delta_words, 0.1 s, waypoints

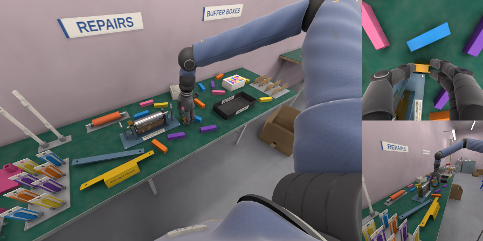R 20 571 588, -3 100 4, 52 5 -85, 33, tips 0 -28 176, 15 27 178, -15 28 178. Base. Camera 1370, 0 71 71, 100 0 0

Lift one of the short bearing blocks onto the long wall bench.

R down 1 close 14t500510497i500493498m500493498 B500500500
